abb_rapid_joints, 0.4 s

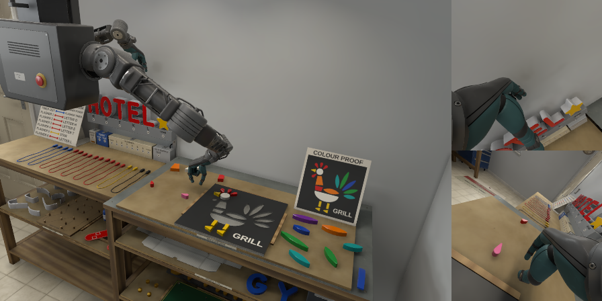R joints -15 65 -14 90 105 -65 -105, 318 -428 70, 0 1 -100, -2 100 1, 14, tips 16 26 124, 15 68 126, 6 44 74, -10 40 66. L joints 82 31 -67 110 53 -98 68, 540 61 481, 0 0 -100, -100 0 0, 96, tips 15 12 123, 21 -106 124, 4 -106 125, -13 -107 122. Torso joints 596. Base. Camera -759 -1003 737, 85 35 -38, 41 -91 7
T_ROB_R: MoveAbsJ [-15.5,65.1,-14.2,89.5,105.1,-64.6,-104.8], vmax, fine, tool0;
T_ROB_R: g_MoveTo 14.3;
T_ROB_R: Set_thumb [15.6,26.4,124.4];
T_ROB_R: Set_index [15.2,67.8,125.9];
T_ROB_R: Set_middle [6.4,43.5,74.2];
T_ROB_R: Set_ring [-9.7,40.2,66.2];
T_ROB_L: MoveAbsJ [81.7,31.1,-67.4,109.6,53.0,-98.0,67.9], vmax, fine, tool0;
T_ROB_L: g_MoveTo 96.0;
T_ROB_L: Set_thumb [15.1,12.0,123.1];
T_ROB_L: Set_index [21.1,-105.7,124.2];
T_ROB_L: Set_middle [4.0,-106.2,125.3];
T_ROB_L: Set_ring [-12.5,-106.9,121.6];
Set_torso [596.1];
Set_base [0.0,0.0,0.0];

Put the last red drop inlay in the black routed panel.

T_ROB_R: MoveAbsJ [-4.9,58.8,-28.8,103.2,88.0,-74.8,-105.0], vmax, fine, tool0;
T_ROB_R: g_MoveTo 14.0;
T_ROB_R: Set_thumb [15.5,26.5,124.4];
T_ROB_R: Set_index [15.1,67.5,125.9];
T_ROB_R: Set_middle [6.2,44.0,74.1];
T_ROB_R: Set_ring [-9.7,40.3,66.2];
Set_base [0.1,0.0,0.0];
